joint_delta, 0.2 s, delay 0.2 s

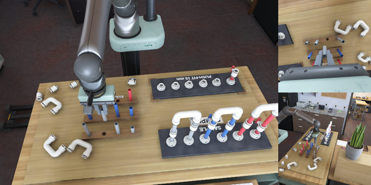R joints 11 43 2 63 -2 73 -5, 676 -109 179, 0 -1 -100, -6 -100 1, 13. Torso joints 527. Base. Camera 1077 13 803, -60 2 -80, 8 100 -4

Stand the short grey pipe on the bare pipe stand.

R442384491651510470622487 B500500500
